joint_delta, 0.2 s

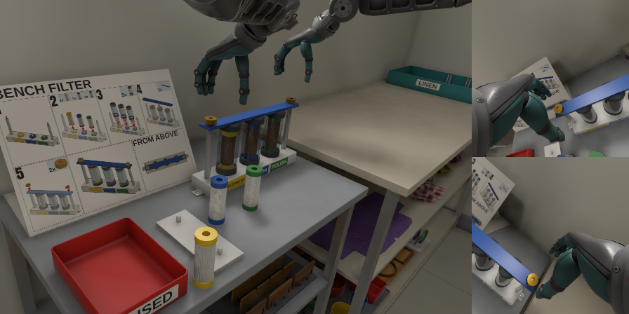R joints -52 13 -7 130 -9 -41 20, 242 -224 266, 1 0 -100, 100 1 1, 80, tips 15 -1 125, 21 94 126, 4 94 125, -12 95 122. L joints -1 41 -73 124 -26 -77 82, 242 87 264, 0 -1 -100, -100 0 0, 80, tips 15 1 125, 21 -94 126, 4 -94 125, -12 -95 122. Torso joints 713. Base. Camera -222 707 487, 50 -74 -44, -80 -59 9

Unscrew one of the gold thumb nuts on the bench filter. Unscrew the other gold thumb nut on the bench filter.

R501500500500499499500501t500500500i500500500m500500500r500500500 L500500500500501501500501t500500500i500500500m500500500r500500500 B502517462
